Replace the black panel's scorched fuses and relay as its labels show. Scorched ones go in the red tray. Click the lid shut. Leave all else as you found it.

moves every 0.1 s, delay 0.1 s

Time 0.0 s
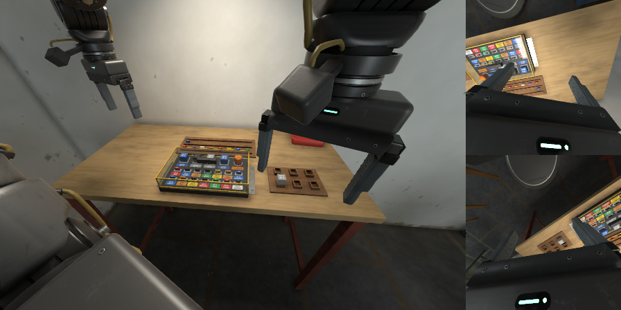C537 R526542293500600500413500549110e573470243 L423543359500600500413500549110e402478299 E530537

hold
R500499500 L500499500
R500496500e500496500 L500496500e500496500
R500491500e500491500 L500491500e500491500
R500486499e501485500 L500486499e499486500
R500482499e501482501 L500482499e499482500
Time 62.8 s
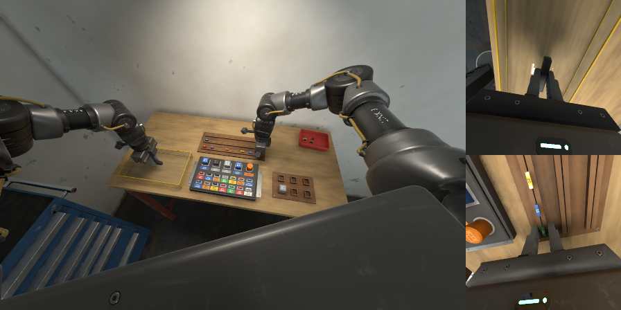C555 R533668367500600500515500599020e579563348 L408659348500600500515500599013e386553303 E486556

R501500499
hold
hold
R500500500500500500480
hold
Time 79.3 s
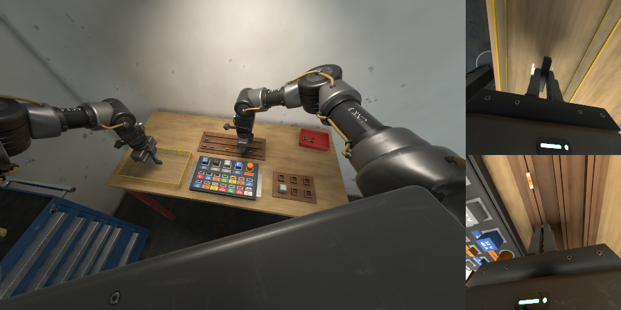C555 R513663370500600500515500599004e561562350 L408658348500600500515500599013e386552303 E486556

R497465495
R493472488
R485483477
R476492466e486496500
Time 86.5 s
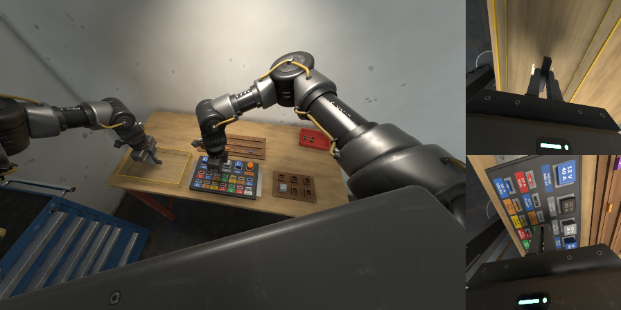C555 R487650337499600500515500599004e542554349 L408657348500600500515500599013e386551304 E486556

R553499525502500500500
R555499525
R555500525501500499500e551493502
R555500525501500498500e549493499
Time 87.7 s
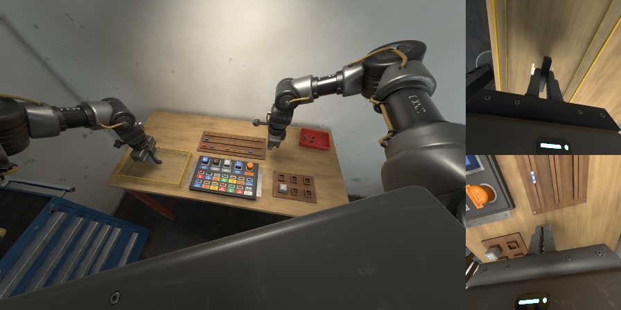C555 R547650366502600506515494599004e595549345 L408657348500600500515500599013e385551303 E486556

R555500525
R555500525502500499500e528497486
R554500526503500499500e526500487
R554500526503500499500e524505487
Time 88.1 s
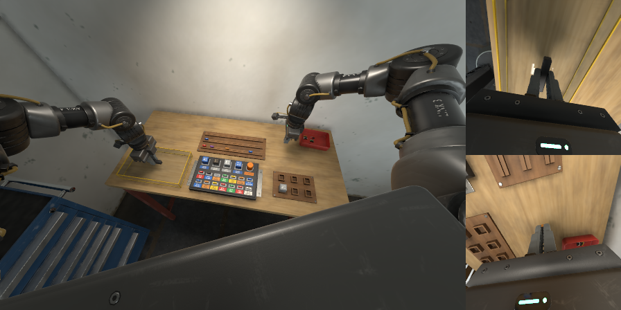C555 R568650376502600507515493599004e607548339 L408657348500600500515500599013e385551303 E486556

R554502526
R554505525
R553507525
R550510523
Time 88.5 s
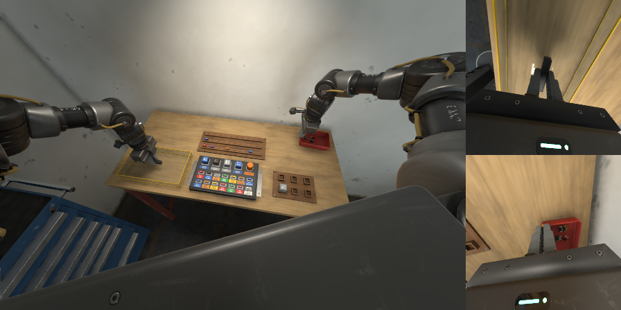C555 R592652388503600509515490598004e615551335 L408657348500600500515500599013e385551303 E486556

R541509519
R529507514
R515504507
hold
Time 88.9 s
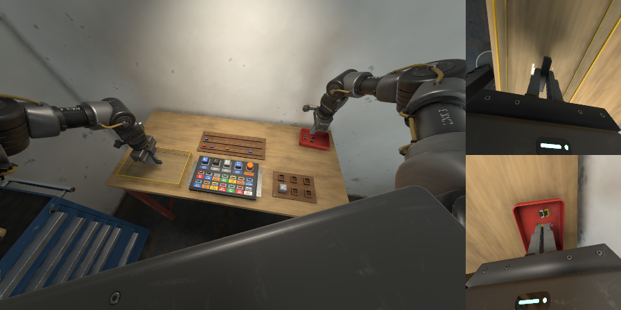C555 R606655395503600510515490598004e614554335 L408657348500600500515500599013e385551303 E486556

hold
R500499500
hold
hold
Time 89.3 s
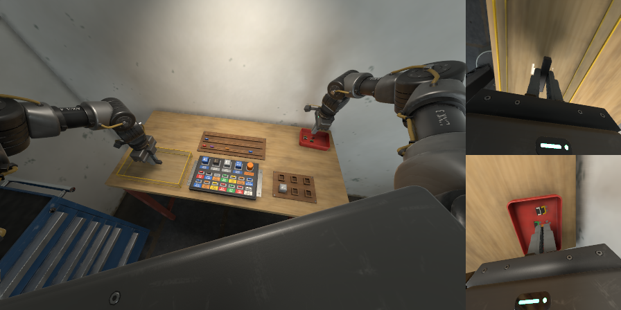C555 R608655395503599510515490598004e614554336 L408657348500600500515500599013e386551303 E486556

R499506500
R499512500
R499519499
R500521500
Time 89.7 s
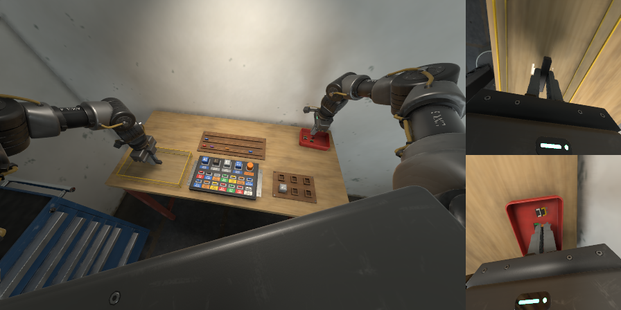C555 R607658396503599510515490598004e613556336 L408657348500600500515500599013e385551303 E486556

R500520500
R500517500500500500516
R500510499
R500503499
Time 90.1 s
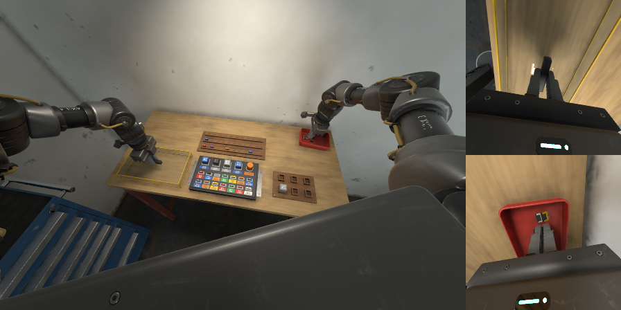C555 R607666396503599509515490598010e610561337 L408657348500600500515500599013e385551303 E486556

hold
R500497499
R501489500
R499479500
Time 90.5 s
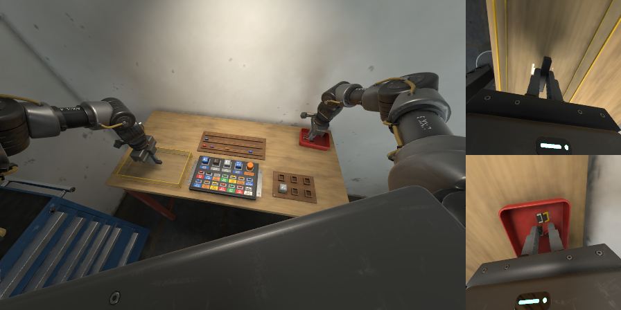C555 R607666395503599510515490598020e610562337 L408657348500600500515500599013e385551303 E486556

R494470499
R485468496e506475498
R472476494
R459486492499500500500
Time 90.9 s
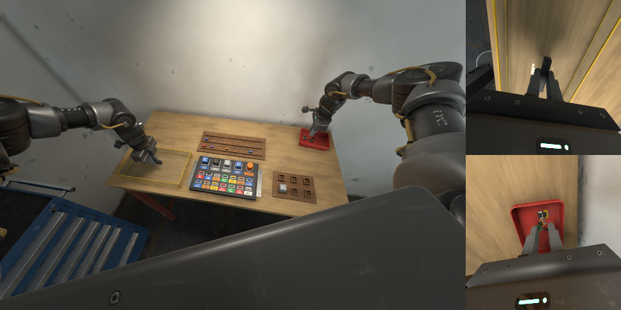C555 R604656395503599510515490598020e613556336 L408658348500600500515500599013e385552303 E486556

R449496490498500501500
R443498491
R441500489498500501500
R440500488
